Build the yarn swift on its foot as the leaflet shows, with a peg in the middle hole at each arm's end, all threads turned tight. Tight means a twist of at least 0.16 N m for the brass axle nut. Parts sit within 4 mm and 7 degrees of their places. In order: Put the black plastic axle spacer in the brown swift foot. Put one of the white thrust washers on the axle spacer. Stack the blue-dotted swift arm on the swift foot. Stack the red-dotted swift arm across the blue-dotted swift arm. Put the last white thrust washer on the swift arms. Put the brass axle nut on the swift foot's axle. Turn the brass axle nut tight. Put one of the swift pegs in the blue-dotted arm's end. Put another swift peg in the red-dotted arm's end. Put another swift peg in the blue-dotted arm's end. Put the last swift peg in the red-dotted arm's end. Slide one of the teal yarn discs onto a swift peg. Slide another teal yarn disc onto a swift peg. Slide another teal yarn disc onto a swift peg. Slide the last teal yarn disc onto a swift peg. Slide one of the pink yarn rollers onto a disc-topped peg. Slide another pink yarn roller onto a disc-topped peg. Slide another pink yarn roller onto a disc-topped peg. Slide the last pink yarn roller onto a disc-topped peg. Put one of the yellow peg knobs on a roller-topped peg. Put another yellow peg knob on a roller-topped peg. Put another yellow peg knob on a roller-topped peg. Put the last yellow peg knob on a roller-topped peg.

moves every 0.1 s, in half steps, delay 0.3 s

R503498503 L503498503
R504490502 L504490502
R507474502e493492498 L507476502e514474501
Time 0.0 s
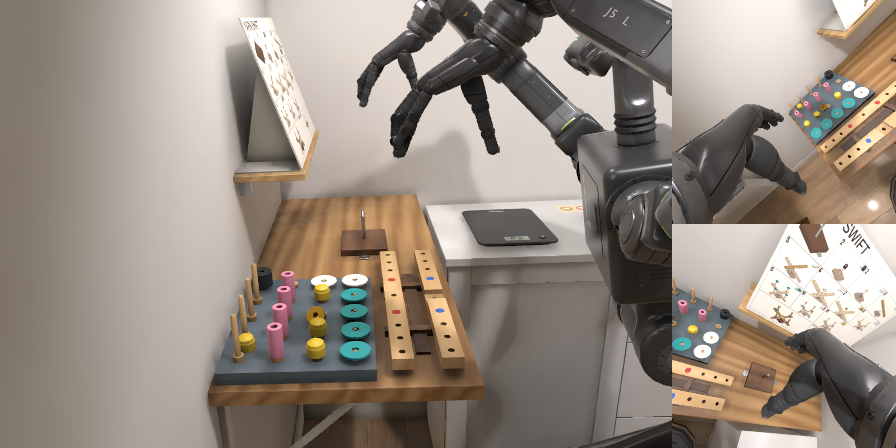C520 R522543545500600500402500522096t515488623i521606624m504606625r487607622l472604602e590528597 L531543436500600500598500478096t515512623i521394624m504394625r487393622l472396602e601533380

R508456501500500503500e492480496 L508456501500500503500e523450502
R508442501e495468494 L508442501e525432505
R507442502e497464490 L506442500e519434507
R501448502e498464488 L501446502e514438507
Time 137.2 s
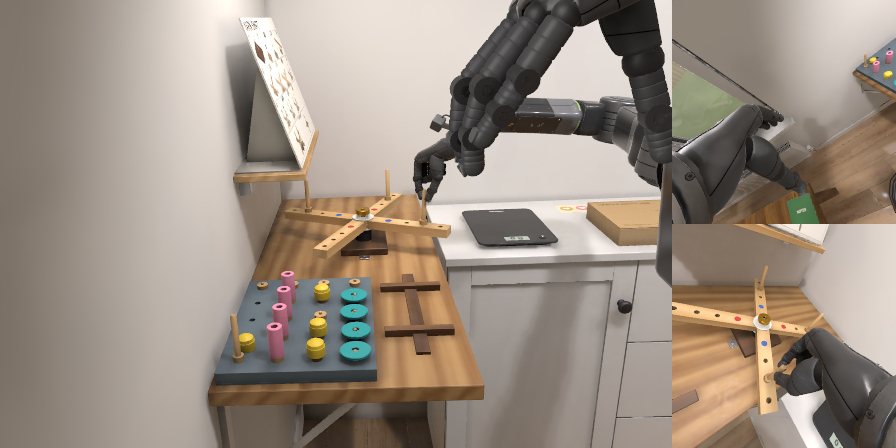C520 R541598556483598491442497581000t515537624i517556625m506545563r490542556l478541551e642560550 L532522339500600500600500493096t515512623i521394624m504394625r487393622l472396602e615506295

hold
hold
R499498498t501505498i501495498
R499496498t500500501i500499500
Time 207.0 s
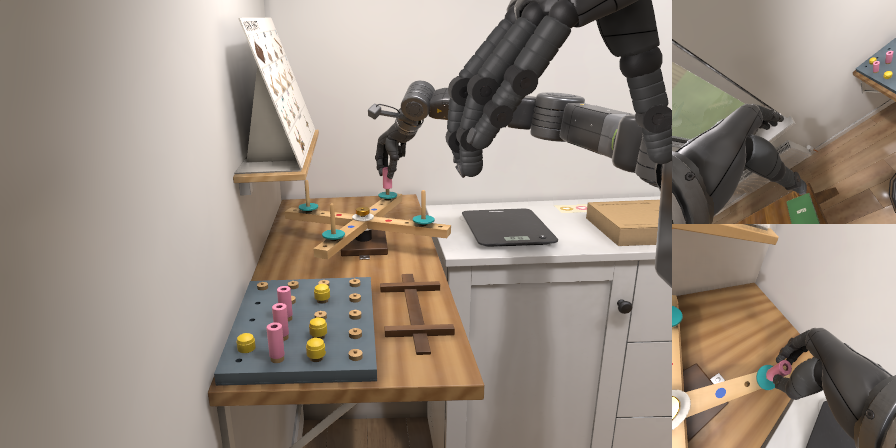C520 R524599605491600499465498594017t515532624i523564625m506564625r490543556l478542551e609556550 L532522339500600500600500493096t515512623i521394624m504394625r487393622l472396602e615506295

R499494498t500499500i500502500m500502500
R499494498t500498500i500503500m500502500
R499490498t500497500i500503500m500503500
R500470497t500497500i500502500m500502500r500499502l500499501
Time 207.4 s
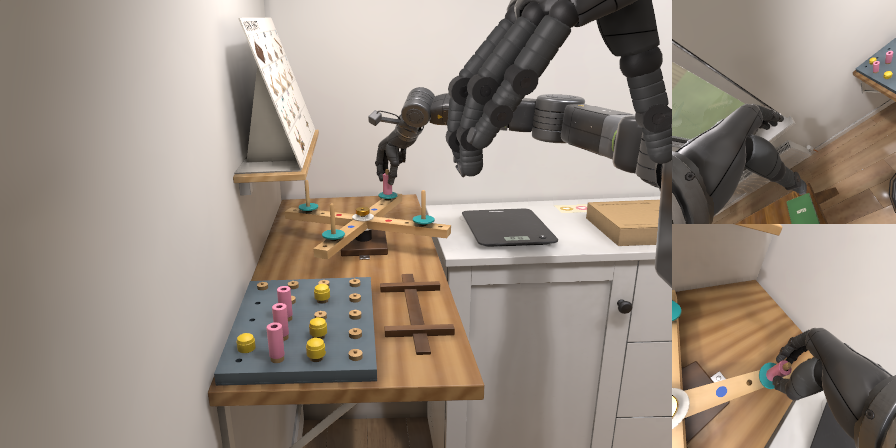C520 R524600605491600499465498594020t515530624i523565625m506565625r490543556l478542551e609557550 L532522339500600500600500493096t515512623i521394624m504394625r487393622l472396602e615506295

R501448492t500497500r500498504l500499504
R503436469r501497505l500499503
R505442441500498500500t501498500r500499506l501499505
R502462409500496500500m501501500
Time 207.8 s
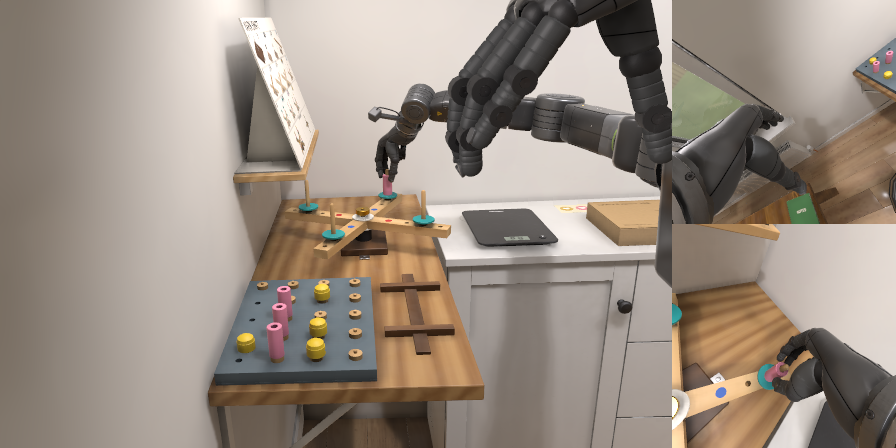C520 R524595605491600499465498594027t514527624i524568625m506568625r490542558l478541552e609556550 L532522339500600500600500493096t515512623i521394624m504394625r487393622l472396602e615506295

R495484392500496500500r500500504l500500503
R485500381499494498500l500500502
R480504381499494498500r500500502
R474506383499494498500i500501500
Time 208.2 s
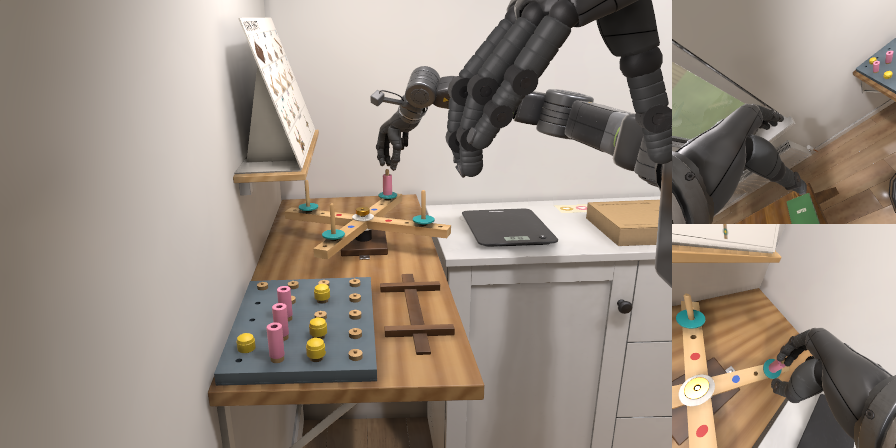C520 R524587589490600499463497593029t515525624i524568625m506569625r490541564l478540557e614555551 L532522339500600500600500493096t515512623i521394624m504394625r487393622l472396602e615506295

R468506385499494498500r500500501l501500501e473494496
R464506386499494498500e462492493
R461506386499492498500l500499501e455490491
R459508387499492498500
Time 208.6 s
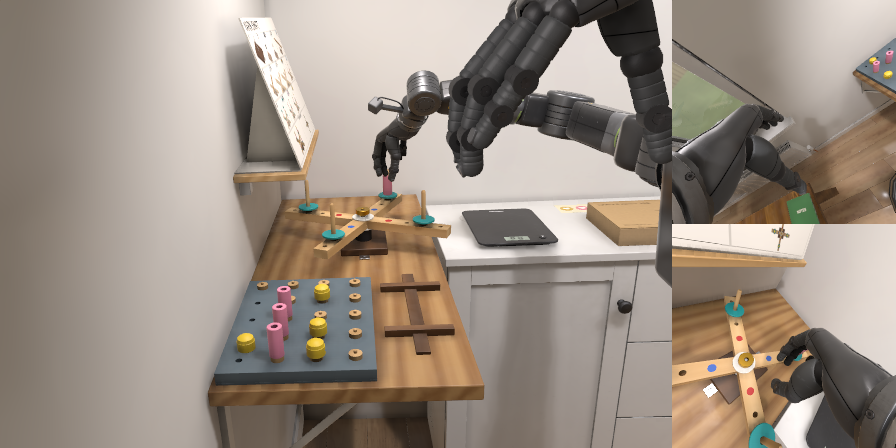C520 R520588569491600499460498592029t515525624i524569625m507569625r490540566l478540559e613555551 L532522339500600500600500493096t515512623i521394624m504394625r487393622l472396602e615506295

R458508389499492498500
R455508391497492500500
R452510391498492501500l501500500
R449510394500492500500
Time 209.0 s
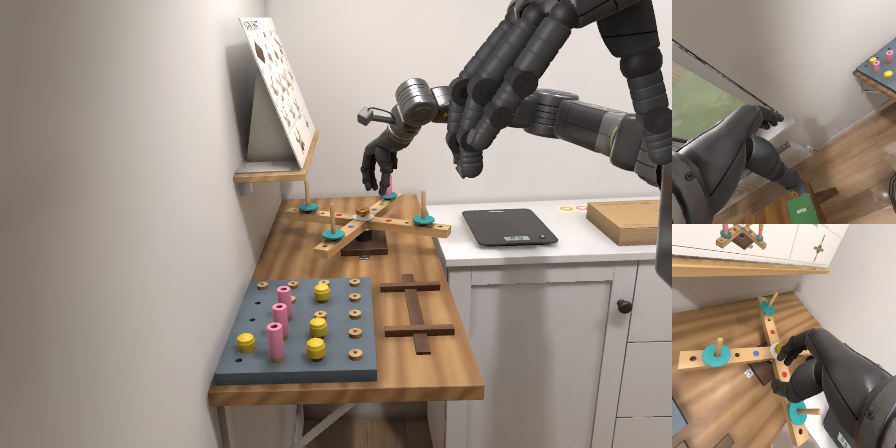C520 R512590545492600498455498589029t515525624i524569625m507569625r490540566l478539560e602554548 L532522339500600500600500493096t515512623i521394624m504394625r487393622l472396602e615506295

R446510393500492500500
R443508396499494498500
R443510399499494498500
R441512400499492498500
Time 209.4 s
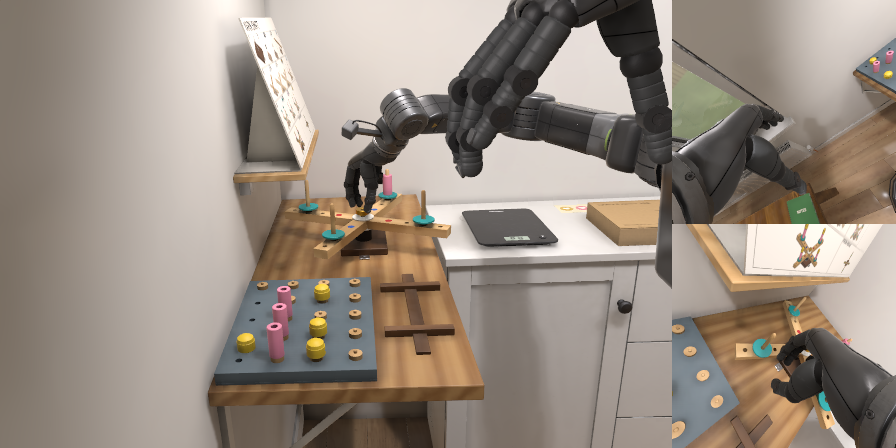C520 R502592523492600497451499587029t515525624i524569625m507569625r490540566l479539560e587553542 L532522339500600500600500493096t515512623i521394624m504394625r487393622l472396602e615506295

R441514403500492500500
R437514404498494501500
R435514405498494501500
R432518408
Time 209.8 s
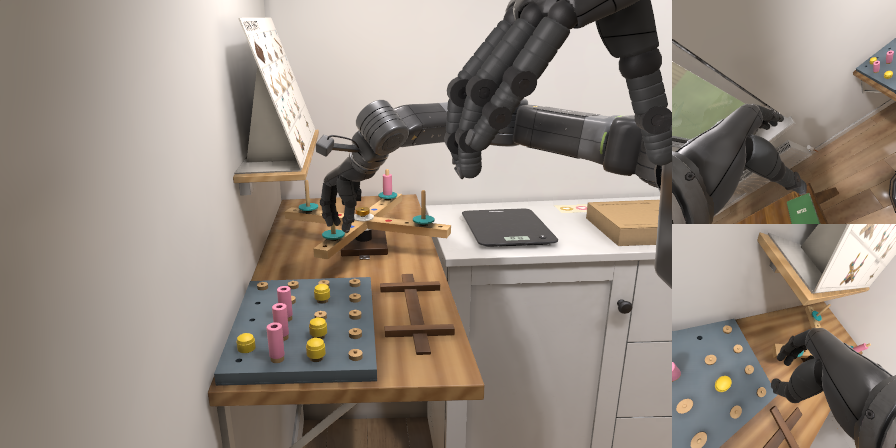C520 R490595504493600496446500584029t515525624i524569625m507569625r490540566l479539560e572553531 L532523338500600500600500493096t515512623i521394624m504394625r487393622l472396602e615506295

R432522414500494500500
R437528425
R444530440501496502500
R462532461
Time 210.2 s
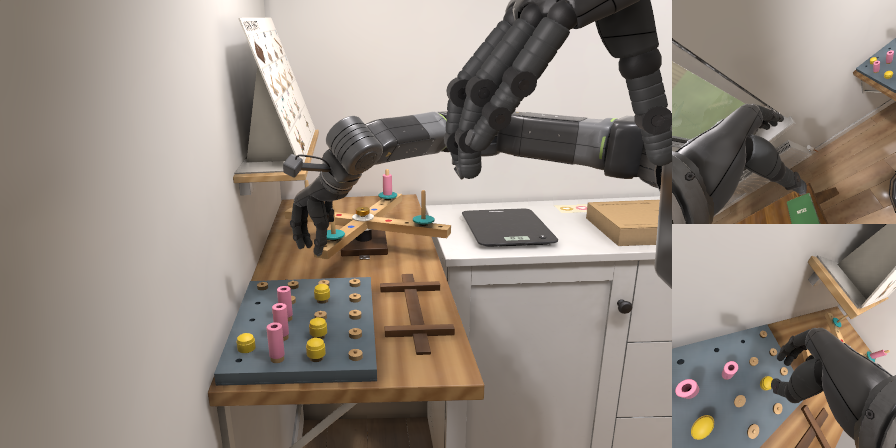C520 R477599485493600495444500583029t515525624i524569625m507569625r490540566l479539560e558555515 L532523338500600500600500493096t515512623i521394624m504394625r487393622l472396602e615506295

R479528481
R493516495498500501500
hold
hold
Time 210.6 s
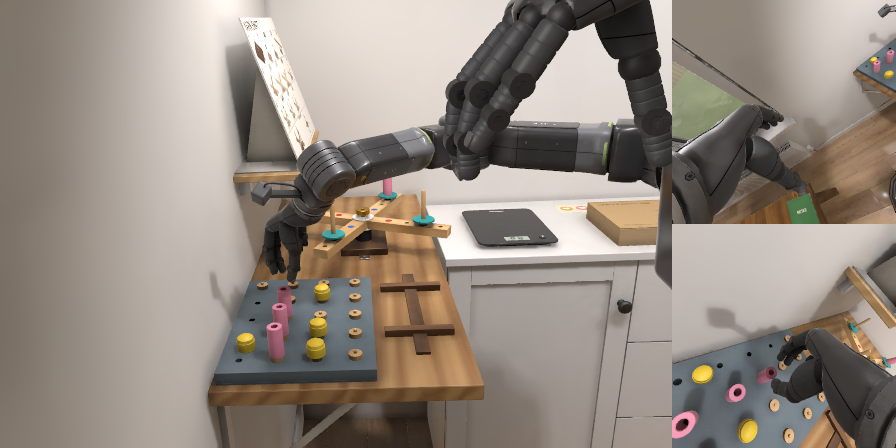C520 R468605476493600496442500582029t515525624i524569625m507569625r490540566l479539560e551557503 L531523338500600500600500493096t515512623i521394624m504394625r487393622l472396602e615506295

hold
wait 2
R504498505
R505498506
hold
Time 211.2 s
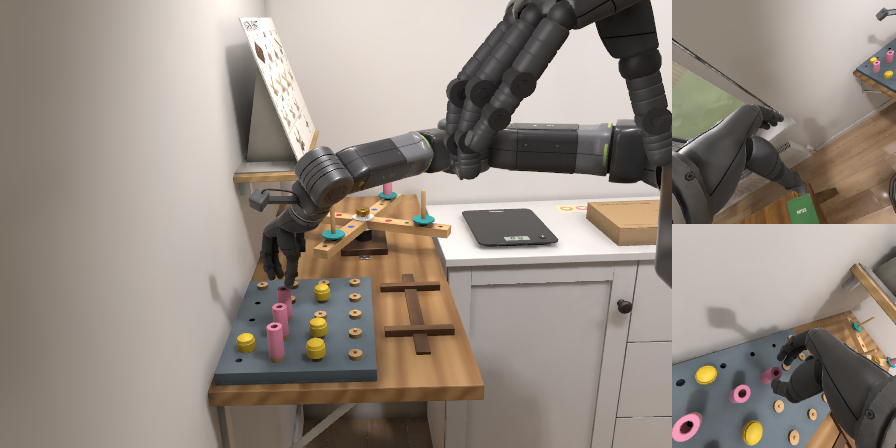C520 R468606476493600495442500582029t515525624i524569625m507569625r490540566l479539560e551558503 L531523338500600500600500493096t515512623i521394624m504394625r487393622l472396602e615506295

hold
hold
R501518502
R500536503
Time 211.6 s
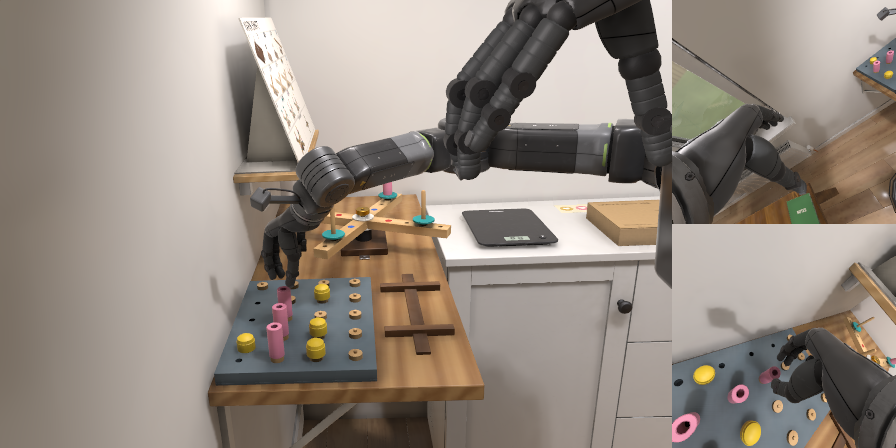C520 R468606476493600495442500582029t515525624i524569625m507569625r490540566l479539560e552558504 L532523338500600500600500493096t515512623i521394624m504394625r487393622l472396602e615506295

R501542502
R501532502t500502500i500498500m500497500
R501520502t500504500i500496500m500495500
R501510502t500504500
Rt500504500i500496500m500495500
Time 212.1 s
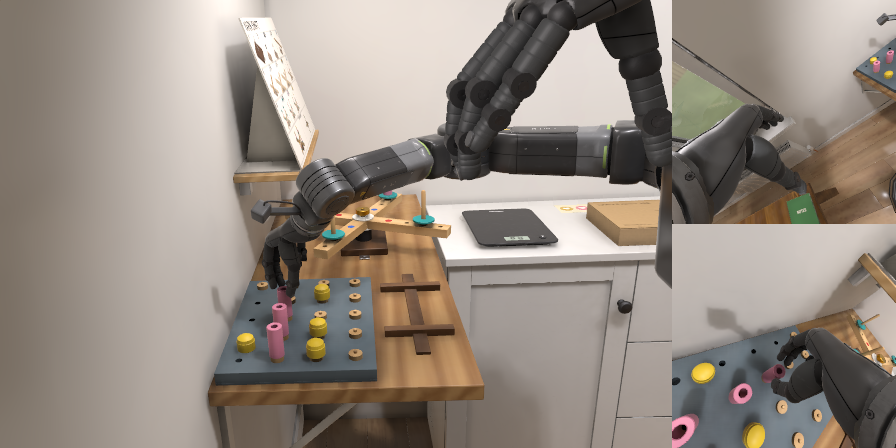C520 R468612476493600495442500582029t515525624i524569625m507569625r490540566l479539560e552561503 L531523338500600500600500493096t515512623i521394624m504394625r487393622l472396602e615506295

R503500500t500504500i500496500m500495500
Rt500501500i500496500m500495500
Rt500499500i500496500m500501500
Rt500505499i500499500m499498499
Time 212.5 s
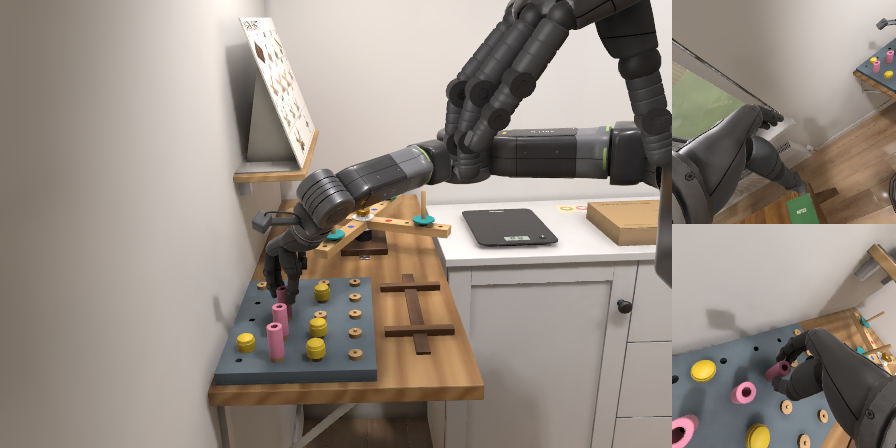C520 R468615476493600495442500582021t515529624i524565625m507564625r490540566l479539560e552562503 L531523338500600500600500493096t515512623i521394624m504394625r487393622l472396602e615506295

Rt501511497i499498499m499496498r500500498l500500498
Rt501515496i499497498m499494497r500500497
R503490503t501510497m500495498l501500497
R503472503m500494498r500500497
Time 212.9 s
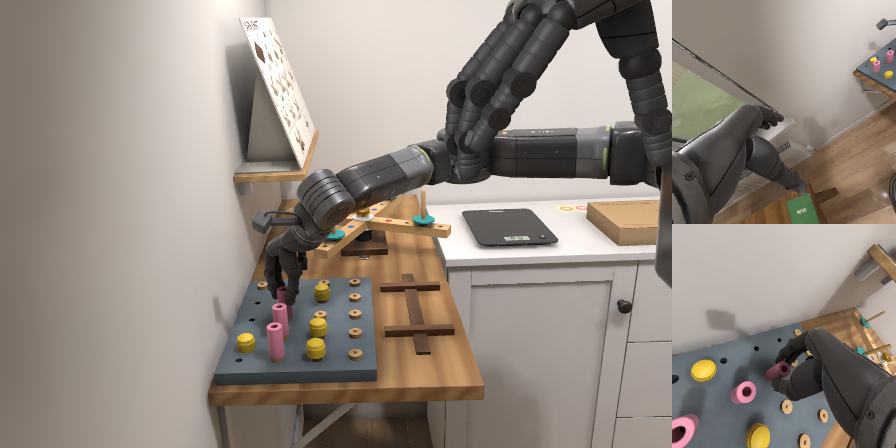C520 R468615476493600495442500582019t515529624i524562625m506562625r490540566l479539560e552562503 L532523338500600500600500493096t515512623i521394624m504394625r487393622l472396602e615506295

R510450512t500509498i499495499r500500497l501501497
R526436528500498500500r500500497
R546436551
R561442569500498500500i500496499m500495498r500500497l500500498
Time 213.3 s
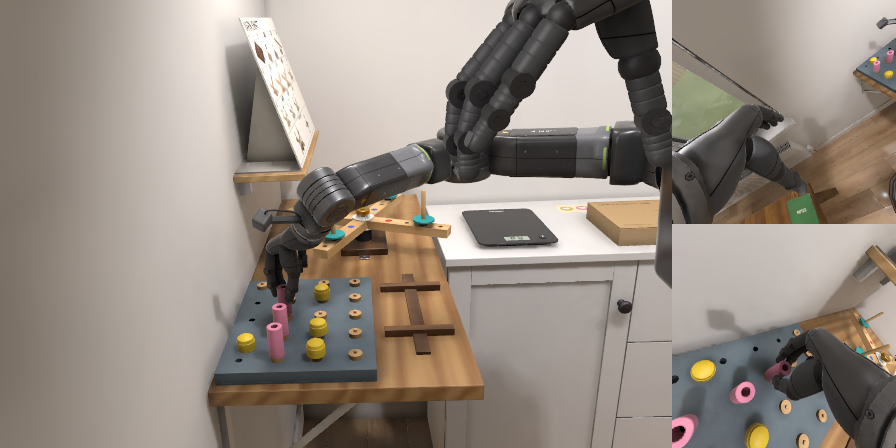C520 R468613476493600495442500582017t516530624i523563625m506562625r490540563l479539557e552561504 L531523338500600500600500493096t515512623i521394624m504394625r487393622l472396602e615506295

R571450581500498500500t500511497l500500498
R577456584t500512497i500495499m500494498r500501497l500500498
R580460584499498498500t501514496i499494498m500493497l500501498
R578464583499496498500
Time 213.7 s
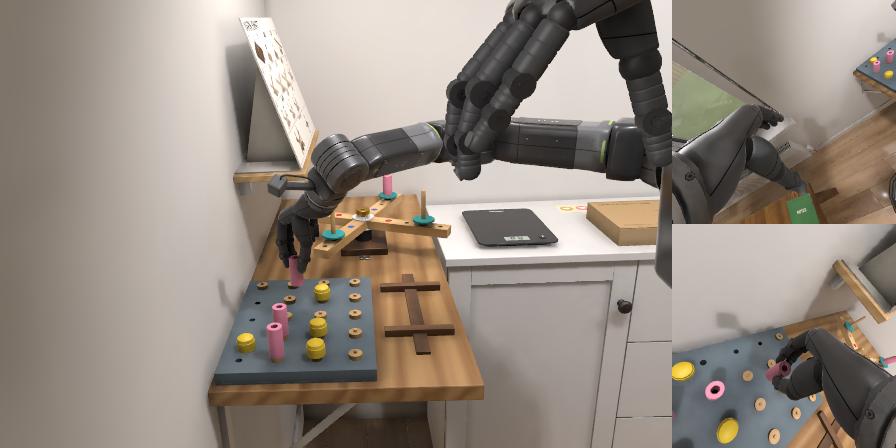C520 R475602485493600495441500581017t515530624i523563625m506562625r490540560l479540554e558556514 L532523338500600500600500493096t515512623i521394624m504394625r487393622l472396602e615506295

R577466584r499501499
R578468586500496500500t501514496l500501499
R578468586r499501499
R578470586502496499500
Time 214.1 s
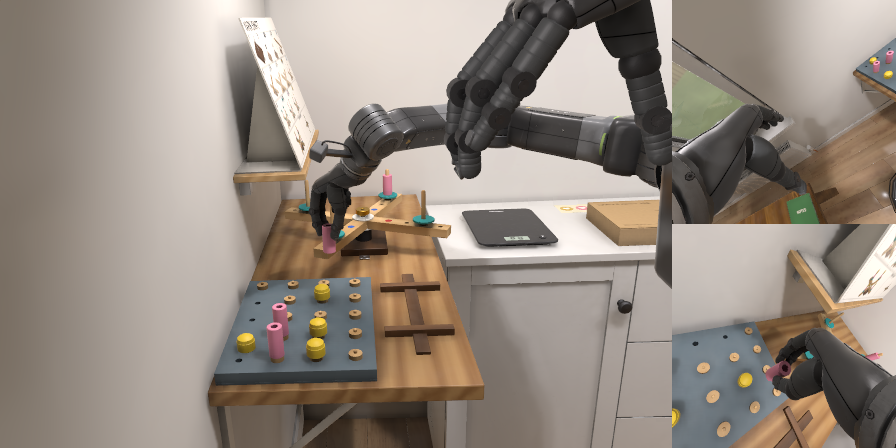C520 R490594501493600495440500580017t515530624i524562625m506562625r491541557l479541552e572553531 L532523338500600500600500493096t515512623i521394624m504394625r487393622l472396602e615506295

R577470584
R577472584
R577474584499498498500
R578474586499496498500
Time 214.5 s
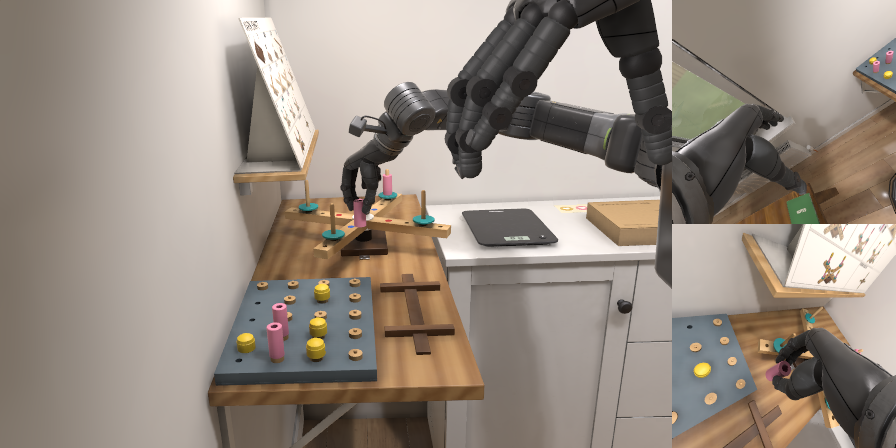C520 R506588518493600495438500578017t515530624i524562625m507562625r490542556l478542551e591552543 L532523338500600500600500493096t515512623i521394624m504394625r487393622l472396602e615506295

R578474586500496500500
R578476586
R572480578500498500500
R565486571
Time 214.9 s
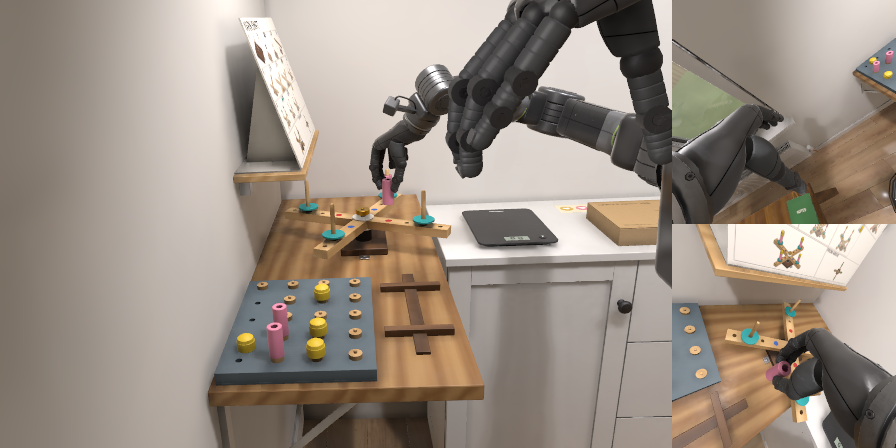C520 R521583535493600494436500577017t515530624i524562625m507562625r490542556l478542551e610554550 L532522339500600500600500493096t515512623i521394624m504394625r487393622l472396602e615506295

R551494557
R534504540
R519508523
R506506508
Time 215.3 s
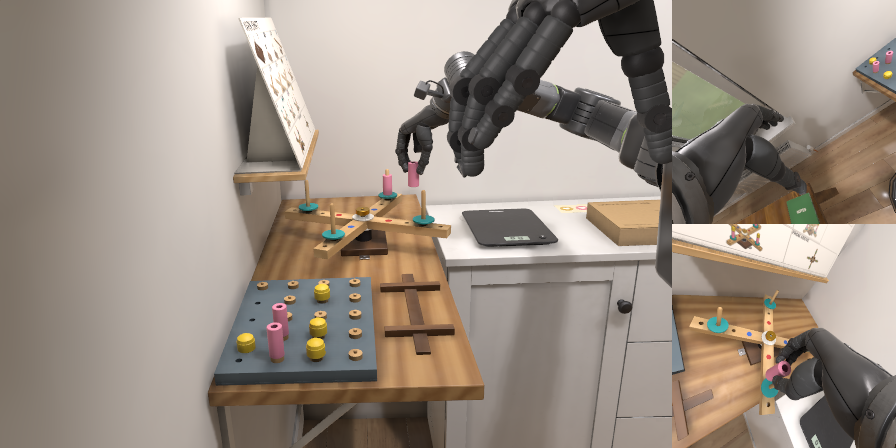C520 R537579552493600494435500576017t515530624i524562625m507562625r490542556l478542551e631557552 L532522339500600500600500493096t515512623i521394624m504394625r487393622l472396602e615506295

hold
hold
hold
hold
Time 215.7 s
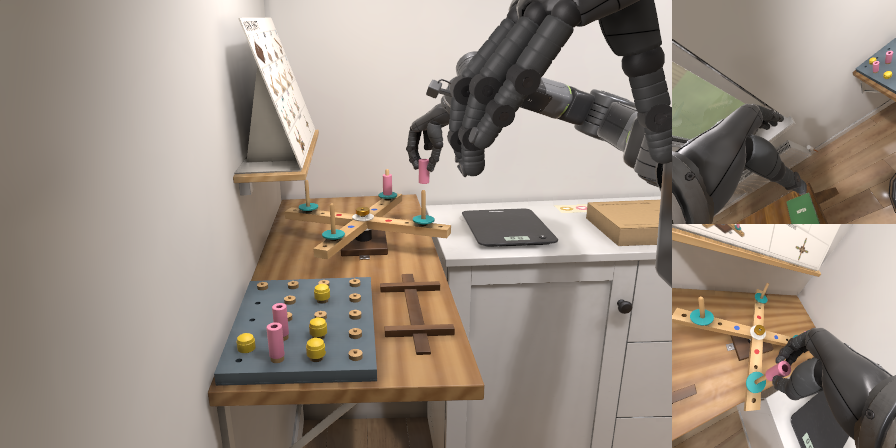C520 R541580557493600494435500576017t515530624i524562625m507562625r490542556l478542551e634557551 L532522339500600500600500493096t515512623i521394624m504394625r487393622l472396602e615506295

hold
R496500495
hold
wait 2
R497500497502498499500
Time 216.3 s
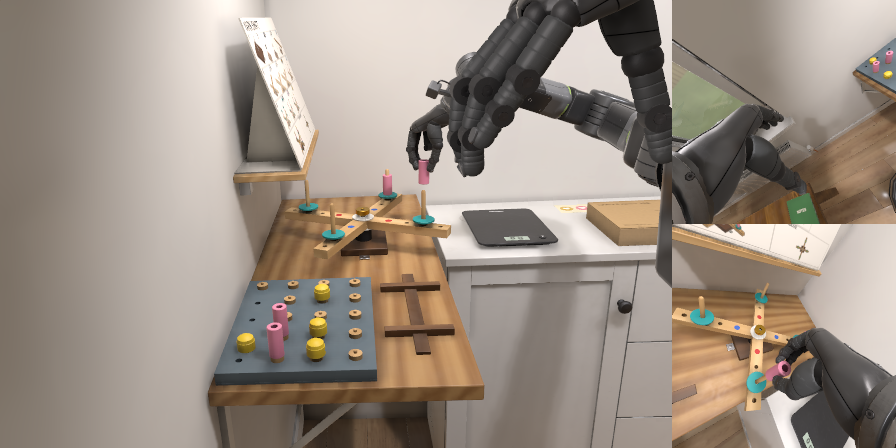C520 R541580556493600494435500576017t515530624i524562625m507562625r490542556l478542551e634557551 L532522339500600500600500493096t515512623i521394624m504394625r487393622l472396602e615506295

R496504495503498497500
R496508495
R497512497
R499518498
R500526500
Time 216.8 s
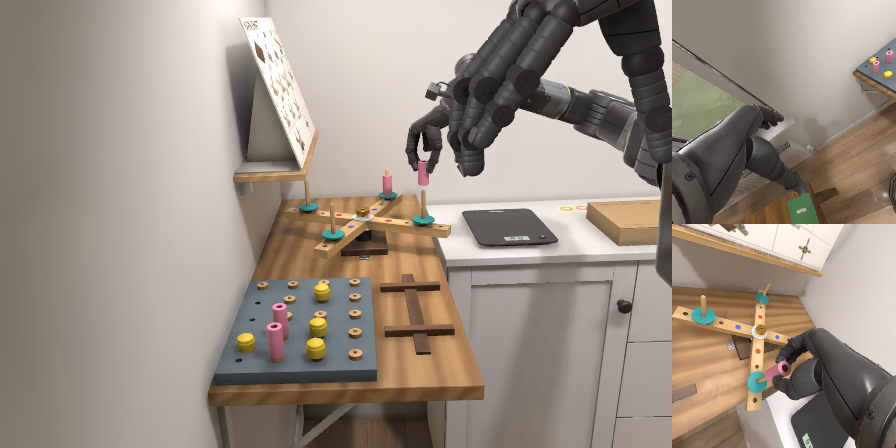C520 R540581556494600496435500576017t515530624i524562625m507562625r490542556l478542551e633557551 L532522339500600500600500493096t515512623i521394624m504394625r487393622l472396602e615506295

R499530498
R499528498
R499518498
hold
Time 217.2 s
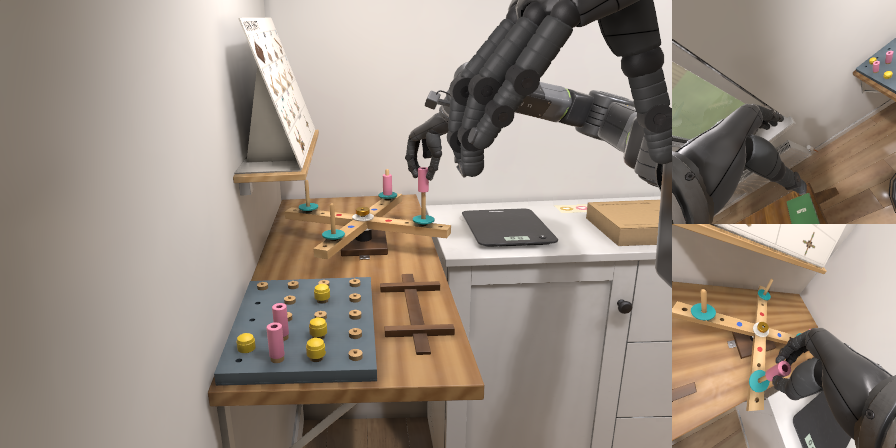C520 R540585556494600496435500576017t515530624i524562625m507562625r490542556l478542551e634557551 L532522339500600500600500493096t515512623i521394624m504394625r487393622l472396602e615506295

hold
hold
R497526500
R497550500
R499562498
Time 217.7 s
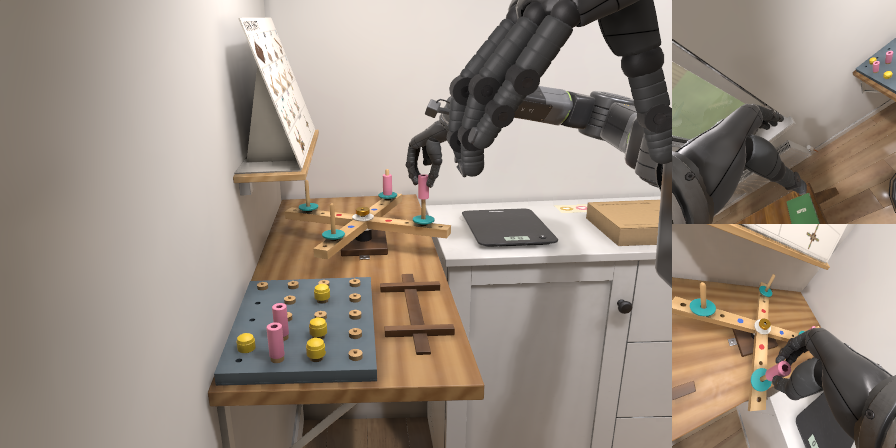C520 R540588556494600496435500576017t515530624i524562625m507562625r490542556l478542551e636557551 L532522339500600500600500493096t515512623i521394624m504394625r487393622l472396602e615506295

R499550498t501511497i499496499m500494498r500501500
R499528498t500504499i500499499m500498499
Rt500499500i500501500m500501500r500499500
R499496498t500499500i500501500m500501500r500499500
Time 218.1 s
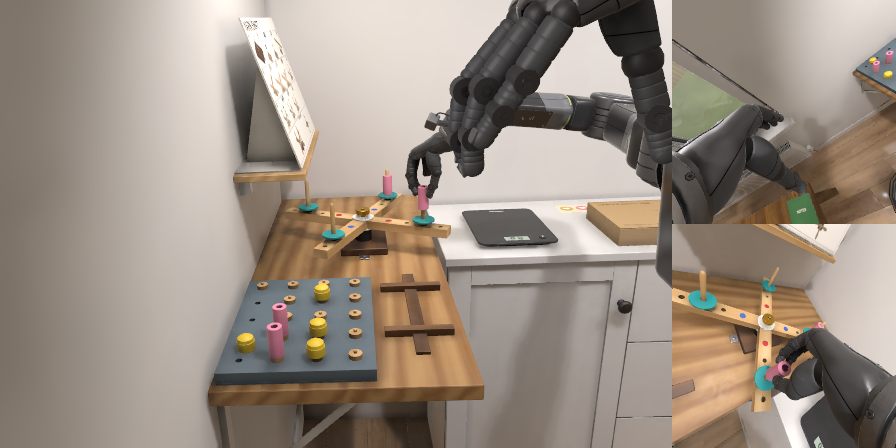C520 R540596556495600496435500576017t515530624i524562625m507562625r490542556l478542551e637558551 L532522339500600500600500493096t515512623i521394624m504394625r487393622l472396602e615506295

Rt500498500i500502500m500502500
R499494498t500498500i500502500m500502500
R497490500t500496500i500504500m500504500
R497468500t500497500i500503500m500505500r500499502l500499501
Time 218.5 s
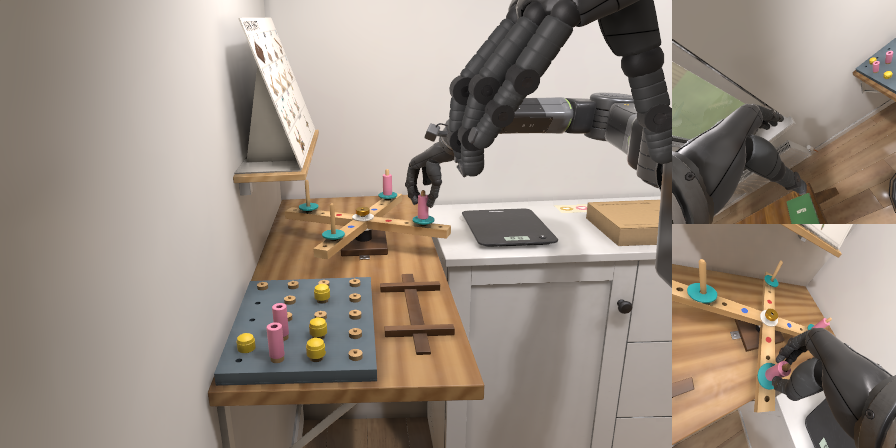C520 R540600556494600496435500576020t515528624i524564625m507563626r490541556l478542551e637558551 L532522339500600500600500493096t515512623i521394624m504394625r487393622l472396602e615506295

R495446494r500499504l500499503
R477442470500502500500l501497504
R455456441i500501501r500500506l501499506
R433478415l500500504
